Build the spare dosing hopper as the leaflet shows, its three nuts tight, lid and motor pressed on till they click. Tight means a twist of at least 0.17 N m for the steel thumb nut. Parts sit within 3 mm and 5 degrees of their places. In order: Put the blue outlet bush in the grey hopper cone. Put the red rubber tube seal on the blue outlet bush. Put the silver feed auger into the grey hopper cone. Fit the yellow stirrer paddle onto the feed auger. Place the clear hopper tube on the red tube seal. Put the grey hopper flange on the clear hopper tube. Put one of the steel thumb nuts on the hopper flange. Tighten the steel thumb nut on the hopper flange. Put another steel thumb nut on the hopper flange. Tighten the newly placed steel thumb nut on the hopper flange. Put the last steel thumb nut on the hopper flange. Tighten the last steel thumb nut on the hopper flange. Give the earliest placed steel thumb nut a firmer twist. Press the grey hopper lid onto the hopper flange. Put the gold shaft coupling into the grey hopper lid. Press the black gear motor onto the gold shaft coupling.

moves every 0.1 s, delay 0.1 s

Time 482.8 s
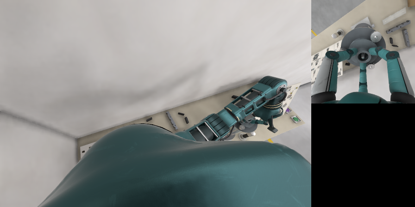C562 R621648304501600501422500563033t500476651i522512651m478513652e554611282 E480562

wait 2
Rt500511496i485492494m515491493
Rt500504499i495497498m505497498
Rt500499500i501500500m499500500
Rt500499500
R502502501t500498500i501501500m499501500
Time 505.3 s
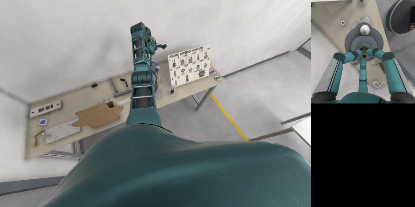C562 R488641402498600500444499417011t500488652i514508651m489507652e486595322 E480562

R500505500t501509495i487490492m513495493
R500505500t501509496i487490492m513495493
R500504500t501509496i487490492m513495493
Rt501509496i488490493m512495494
Rt501509496i488490493m512496494
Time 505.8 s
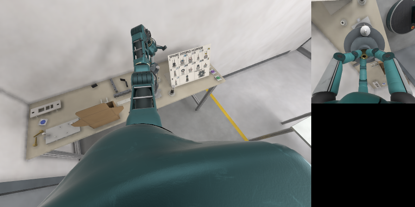C562 R488644402498600501444500417011t500488652i514508651m489506652e486596322 E480562

Rt501509496i488490493m512496494
R500500501500500500500t501509496i488490493m512496494
Rt501509496i488490493m512495494
Rt501509495i487490492m513495493
Rt501509495i488490492m513495493
R500501500t501509496i488490493m513496494
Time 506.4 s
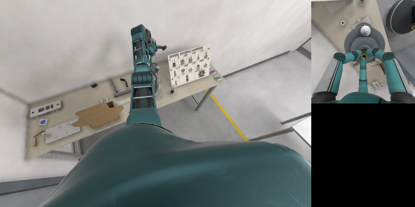C562 R489643402498600501444500417011t500488652i514508651m489507652e486595322 E480562

Rt501505498i493494497m507497497
Rt500501500i499499500m501500500
Rt500499500i501500500m499500500
Rt500499500i501501500m499501500
Rt500498499i501501499m498501499
Rt500497499i502501499
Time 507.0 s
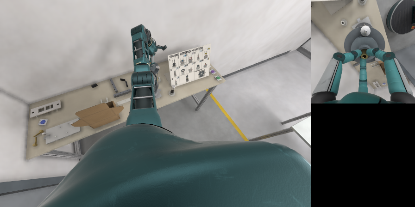C562 R489643402498600501444500417015t500486652i516509652m487507653e486596322 E480562

Rt500490500i507504500m492505500
Rt500489501m493504501
Rt500494501m494504501
Ri503502501m496502500
Rt500501500i501500501m499501500
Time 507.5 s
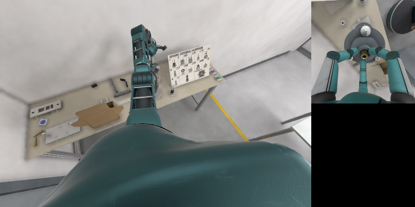C562 R488644402498600501444500417032t500476652i522513652m480511653e486596322 E480562

Ri498499501
Ri497498500
Rm501499500
hold
hold
R499491500t500495500i504502500m495503500
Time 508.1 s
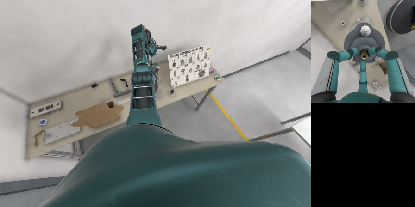C562 R489644402498600501444500417031t500477652i521512653m480512652e486596322 E480562

R501482500t500492500i507504500m493504500
R512477502500503503500i506503500
R525480505500506506500
R537486508501508509500
R546492510503508510500
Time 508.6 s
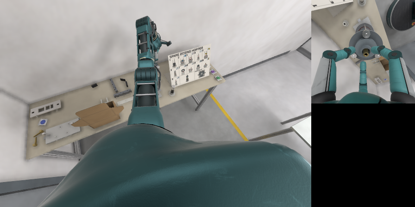C562 R495635403493600501439497421046t500469652i527516653m473515652e490592324 E480562

R550495510504509510500
R549496509504509509500
R546495506505509508500
R542495502505508506500
R533496499504505503500
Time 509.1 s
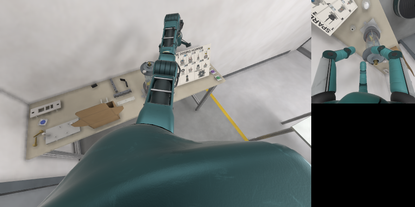C562 R519632408477597511428491431046t500469652i528516653m473516652e507585325 E480562

R522497497502503501500
R511499497
hold
R500500500500500499500
hold
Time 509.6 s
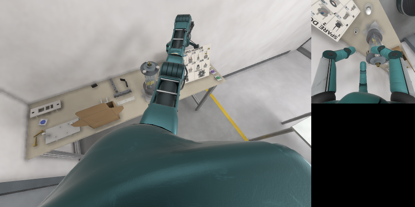C562 R528631407476596514426491434046t500469652i528516653m473516652e514586324 E480562

hold
R500503499
R500507499e500509499
R500512500e500514500
R500516500e500518500
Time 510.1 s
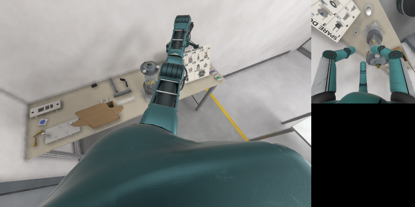C562 R528631407476596515426492434046t500469652i528516653m473516652e513586324 E480562

R500520501e500521500
R500525500e500524499
R500529500e500526499
R500528500e500525499
R500525500e500524500
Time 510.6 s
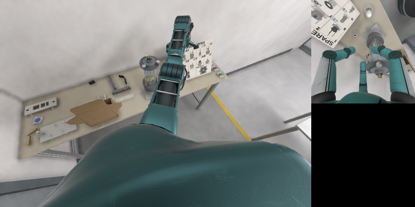C562 R528632407476596515426492434046t500469652i528516653m473516652e513585324 E480562

R499523500e500524500
R499523500e500524500
R500523500e500524500
R500522500e500523500
R500522500e500523500
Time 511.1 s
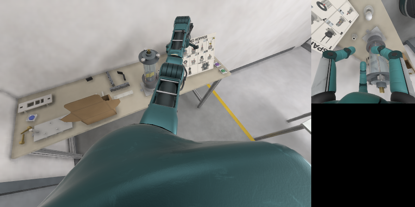C562 R528633407476596515426492434046t500469652i528516653m473516652e513586324 E480562

R500524500e500524499
R500524500e500524499
R500523500e500524500
R500523500e500524500
R500522500e500523500
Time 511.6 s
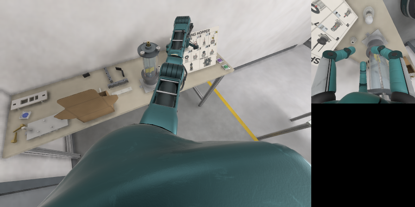C562 R528633407476596515426492434046t500469652i528516653m473516652e513586324 E480562

R500523500e500524500
R500523500e500524500
R500524500e500524499
R500523500e500524500
R500521500e500523500
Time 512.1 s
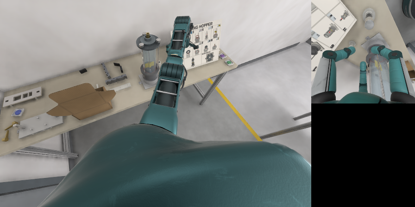C562 R528633407476596515426492434046t500469652i528516653m473516652e513586324 E480562

R500518500e500522500
R500514500e500518500
R500509500
hold
hold
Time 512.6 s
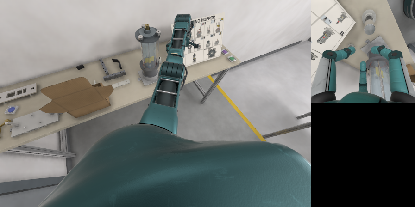C562 R528631407476596515426492434046t500469652i528516653m473516652e513586324 E480562

hold
hold
hold
R503503497499498497500
R506504494498495494500
R509506492496491492500
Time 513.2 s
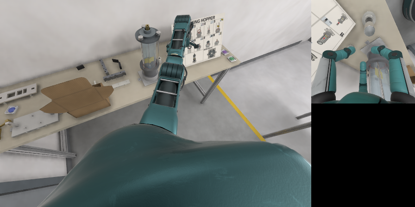C562 R529632406479597513427493432046t500469652i528516653m473516652e513587324 E480562

R512507491495489490500
R514507490495489489500
R513507490495490489500
R509506492496492491500
R506504495497494493500
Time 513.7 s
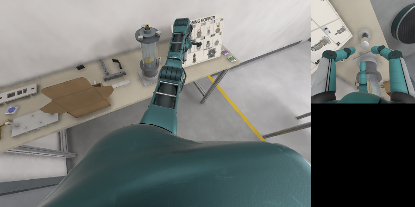C562 R536635401495600502440499420046t500469652i528516653m473516652e513590323 E480562

R503502497
hold
R500500500500499500500
hold
R500500500
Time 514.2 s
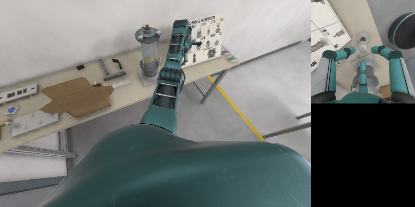C562 R537636400500600500444500417046t500469652i528516653m473516652e513591322 E480562

R500502500
R500509500
R500516500
R500522500
R499525500
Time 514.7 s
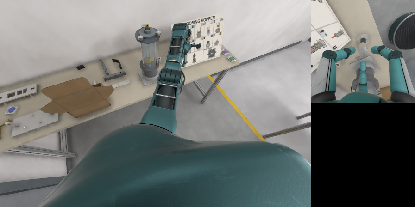C562 R537641400500600500444500417046t500469652i528516653m473516652e513592322 E480562

R499522500
R500517500
R500509500
hold
R500500500
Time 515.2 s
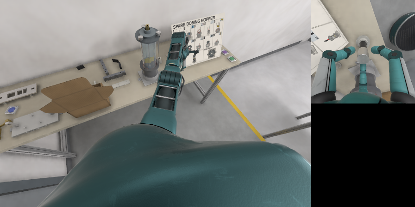C562 R537649400500600500444500417046t500469652i528516653m473516652e512594321 E480562

hold
Rt500503500i497498500m502499500
Rt500505500i495497500m504497500
Rt500505500
Rt500505500i495497500m504497500
Rt500505500i495497500m504497500
Rt500505500i495497500m504497500
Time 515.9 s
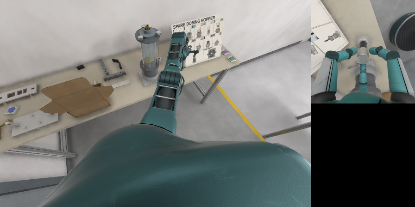C562 R537649400500600500444500417035t500474652i522513653m477513653e512594321 E480562

Rt500505500i495497500m504497500
Rt500501500i499499500m501500500
Rt500509496i488493494m511493494
Rt500517491i478487486m522487487
Rt500523487i471483480m529483481
Ri472484481
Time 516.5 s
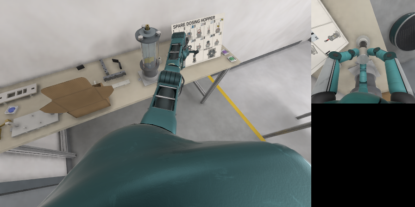C562 R537650400500600500444500417025t500480652i518510652m481511652e512594321 E480562

hold
Rt500521489
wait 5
R500498500
hold
hold
hold
R500487499
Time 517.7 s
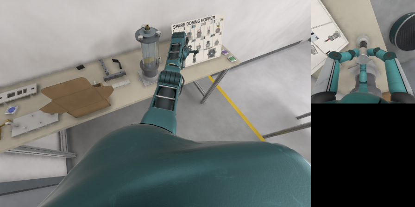C562 R537649400500600500444500417024t500480652i517510652m481511652e512594321 E480562

R500475500500501500500
R500468501500502500500
R498467501500504500500
R495464505500509501500
R492463508501514502500
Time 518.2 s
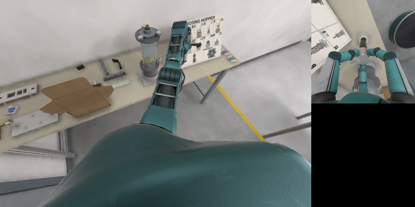C562 R537636401500600500440500420024t500480652i517510652m481511652e512591322 E480562

R490460509503517502500
R490460508505517502500
R489459507507516504500
R489461505507513506500
R489468504505508507500
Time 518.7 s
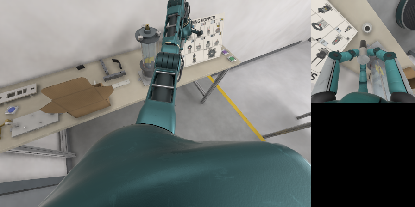C562 R531615405495599510419502441024t500480652i517510652m481511652e509578327 E480562

R490476504502503507500
R494487502500500505500
hold
hold
hold
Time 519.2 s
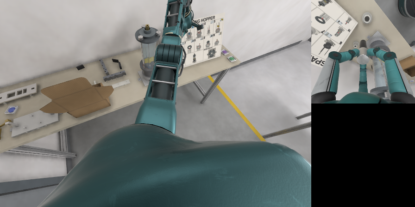C562 R528607407487598513417497445024t500480652i517510652m481511652e509571328 E480562

hold
hold
R500500499
hold
R500500500
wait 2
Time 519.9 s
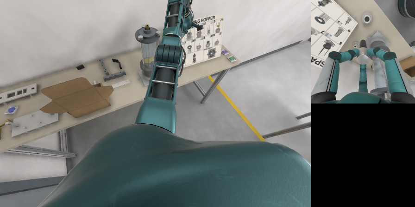C562 R528608407487598513417497445024t500480652i517510652m481511652e509571328 E480562

hold
R500495499
R500489499e500491500
R500482500e500483500
R500477500e500478500
R499476499e500477500
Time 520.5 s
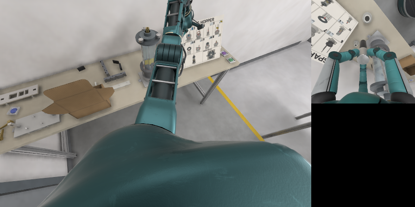C562 R528606407487598513417497445024t500480652i517510652m481511652e509571328 E480562

R499474499e500475500
R500476500i472485482e500477500
R500479500i472485482e501479500
R500479499i472485482e501479500
R500477500i472485482e500478500
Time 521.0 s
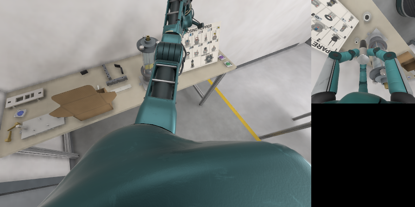C562 R528606407487598513417497445024t500480652i517510652m481511652e509571328 E480562

R500479500i472485482e500480500
R500483499i472485482e500483500
R500481499i472485482e500481500
R500478500i472486482e500478500
R500478500i472486482m528484481e500478500
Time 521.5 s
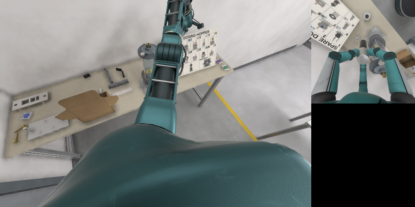C562 R528606407487598513417497445024t500480652i517510652m481511652e509571328 E480562

R500478499i472486482e500478500
R500480499i472486482e500480500
R500485499i472486482e501485500
R500493500i472486482
R500498500i472486482
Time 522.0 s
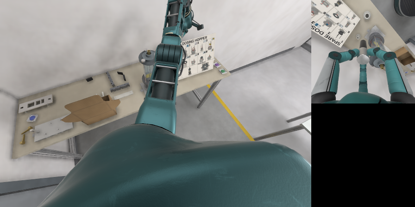C562 R528607407487598513417497445024t500480652i517510652m481511652e509572328 E480562

Ri472486482
Ri472486482
Ri472486482
R499498499i472486482
R493494498499498500500i472486481
R484489498498496499500i472486481
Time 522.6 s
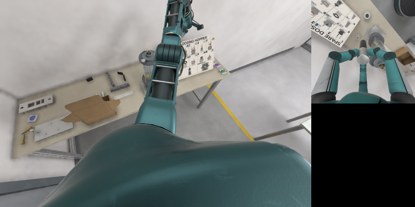C562 R528607407487598513417497445024t500480652i517510652m481511652e509571328 E480562

R473482497498493498500i472486482
R464477496497490497500i472486482
R459473496497488495500i472486482
R457473496497487494500i472486482
R456474494497486494500i472486482
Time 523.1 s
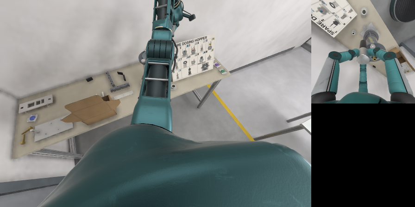C562 R513598405491599507425498433024t500480652i517510652m481511652e501567329 E480562

R457474492497487494500i472486482
R459481491497489496500i472486482
R463491491497491497500i472486482
R475505494498494498500i472486482
R489514498i472486482
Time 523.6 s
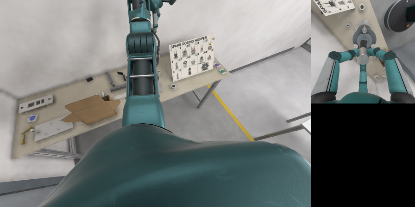C562 R492588401499600501441500419024t500480652i517510652m481511652e487563329 E480562

R499513499i472486482
R502506500500500501500i472486482
Ri472486482
Ri472486482
Ri472486482
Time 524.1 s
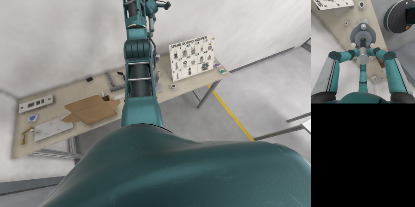C562 R489593401500600500443500418024t500480652i517510652m481511652e485567329 E480562

Ri472486482
Ri472486482
R501501499500500501500i472486482
R501503499i472486482
R501505499i472486482
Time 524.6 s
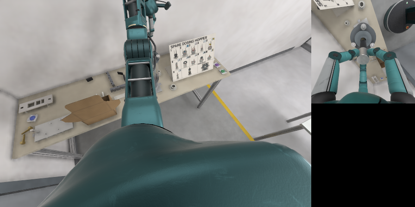C562 R489593401499600500443500418024t500480652i517510652m481511652e486568329 E480562

R500505499501500500500i472486482
R499505499i472486482
R499505500i472486482
R500505500i472486482
R501505499i472486482
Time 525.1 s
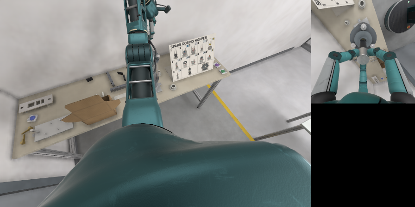C562 R489596400499600501443500418024t500480652i517510652m481511652e486571329 E480562

R500504499i472486482
R500504500i472487482
R500505500i472487482
R500505499i472487482
R500505499i472487482
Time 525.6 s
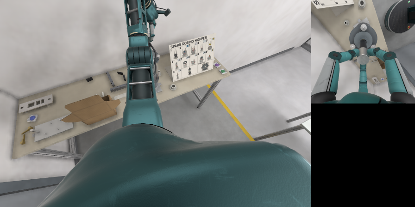C562 R489599401499600501443500418024t500480652i517510652m481511652e486573328 E480562

R500505500i472487482
R500505500i472487482
R500505499i472487482
R500505499i472487482
R500505500i472487482
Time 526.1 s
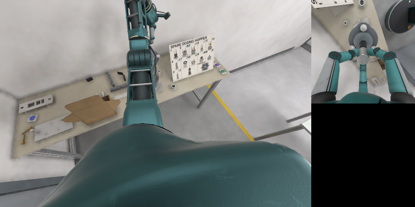C562 R489602400499600501443500418024t500480652i517510652m481511652e486576328 E480562

R500505500i472487482
R500506499i472487482
Ri472487482
Ri472487482
Ri472487482
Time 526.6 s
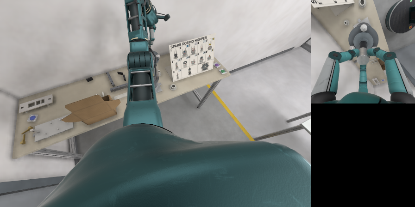C562 R489603401499600502443501418024t500480652i517510651m481511652e486577328 E480562

Ri472487482
R500500501500500500500i472487482
Ri472487482
Ri472487482
Ri472487482
R500499500i472487482
Ri472487482
Ri472487482
Ri472487482
R500500500t500518491i475489486m525486485
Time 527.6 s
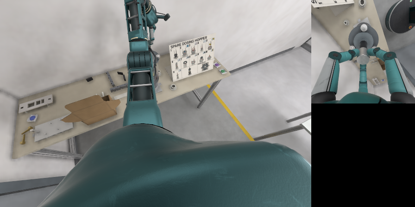C562 R489603401499600502443501418024t500480652i517510652m481511652e486577328 E480562

Rt500508497i489495495m511494495
Rt500499500i500500501m500500501
Rt500499500i501500500m499500500
Rt500499499i501501499m499501499
Rt500499499i501501499m499501499
Rt500496500i504502500m497502500
Rt500489500i510506500m491505500
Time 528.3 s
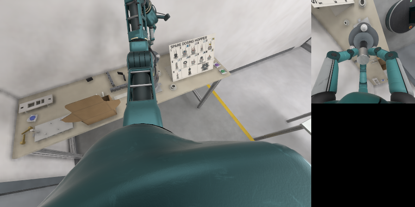C562 R489603401499600502443501418030t500477651i520511652m479512652e486577328 E480562

Rt500490501
Ri506504500
hold
Rt500499500
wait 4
R501491500499500500500t500495500i505503500m496502500
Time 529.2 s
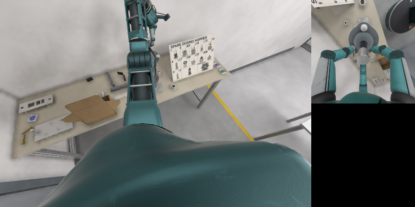C562 R489603401499600502443501418051t500466652i529517652m470517652e486577328 E480562

R502482499t500489500i510506500m491505500
R509477497t500485500i514508500m487508500
R517479494t500483500i515509500m485509500
R529483492t500486500i513507500m487507500
R538487490
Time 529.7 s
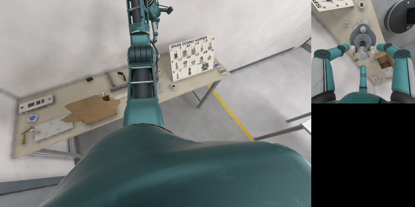C562 R493595400499600501443500418082t500450652i543525652m458525652e488572329 E480562

R543490488m496502500
R543490488
R543490488
R541490488
R534491490
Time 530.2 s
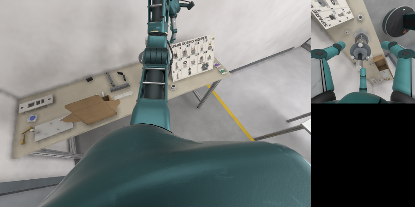C562 R514589394498600501444500417100t500442652i550529652m450529652e501574328 E480562

R525493493
R513497496
R504499499
hold
hold
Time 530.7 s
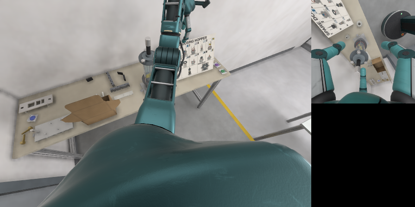C562 R525586390498600501444500417100t500442652i550529652m450529652e508573328 E480562

hold
hold
hold
hold
hold
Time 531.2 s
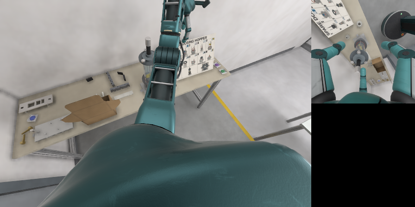C562 R525586391499600501443500418100t500442652i550529652m450529652e508573328 E480562

hold
hold
hold
hold
hold
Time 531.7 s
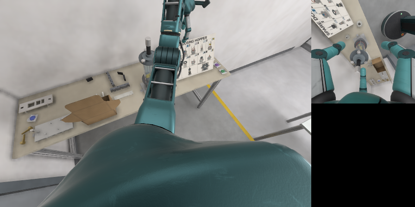C562 R525586391499600501443500418100t500442652i550529652m450529652e508573328 E480562

done
